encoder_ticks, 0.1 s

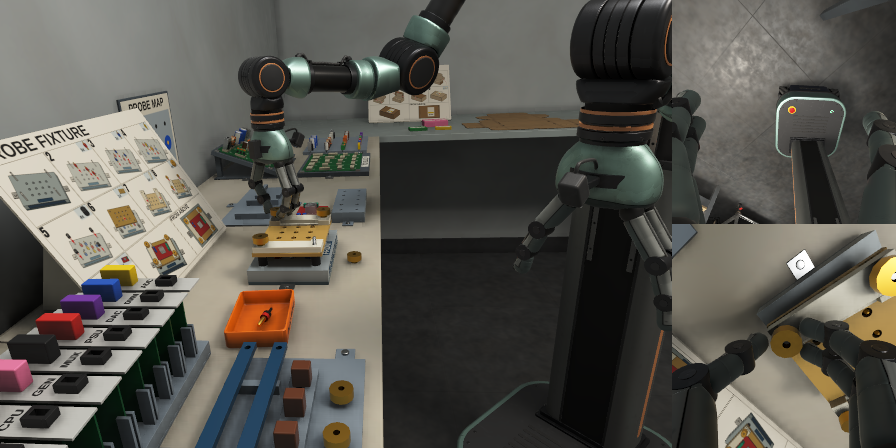R joints 23 17 72 16 -95 -110, 533 -367 82, 0 0 -100, -26 96 0, 25, tips 0 -22 145, 12 20 147, -12 21 147. L joints 13 -10 93 -10 -106 89, 484 182 114, 0 0 -100, 0 -100 0, 126, tips 0 75 145, 12 -74 147, -12 -74 147. Torso joints 880. Base. Camera 941 364 348, -56 -75 -35, -79 61 -5
2304,2240,2867,2226,967,792,25,0,-22,145,12,20,147,-12,21,147,2196,1940,3112,1938,837,3065,126,0,75,145,12,-74,147,-12,-74,147,880,0,0,2048

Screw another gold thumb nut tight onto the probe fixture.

2308,2238,2864,2225,966,462,26,0,-22,145,12,21,146,-12,21,147,2196,1940,3112,1938,837,3065,126,0,75,145,12,-74,147,-12,-74,147,880,0,0,2048
